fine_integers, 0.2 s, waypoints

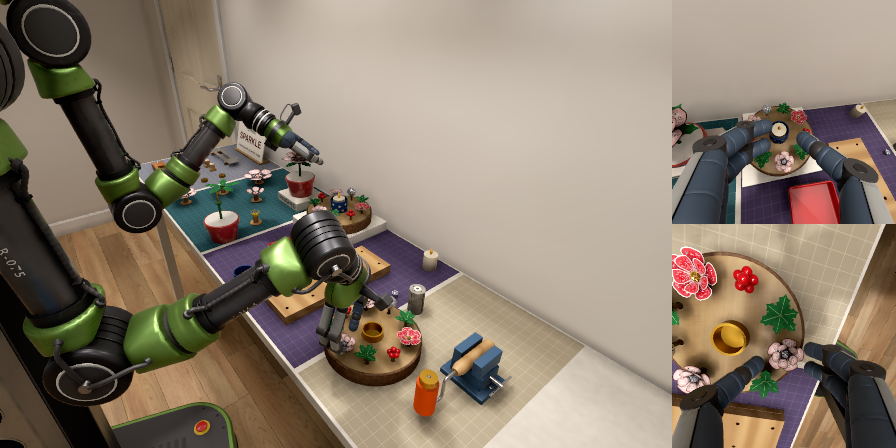R 484 -215 73, -4 -1 -100, -80 -59 4, 43, tips 0 -30 146, 12 30 147, -12 29 147. L 576 247 232, 76 4 -64, 6 -100 0, 26, tips 0 22 146, 12 -21 147, -12 -21 146. Base. Camera 301 -690 597, 29 81 -50, 94 -34 -1
48393,-21506,7323,27832,-14026,-451,4270,0,-3027,14567,1152,2982,14696,-1151,2923,14695,57565,24750,23238,-28290,-814,-13190,2639,0,2233,14589,1152,-2091,14660,-1151,-2142,14637,0,0,0

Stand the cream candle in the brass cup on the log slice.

49883,-20542,10792,28205,-13291,95,4072,0,-2975,14565,1152,2833,14696,-1151,2823,14695,57557,24748,23241,-28300,-822,-13192,2678,0,2166,14573,1152,-2082,14639,-1152,-2108,14720,-4,13,1
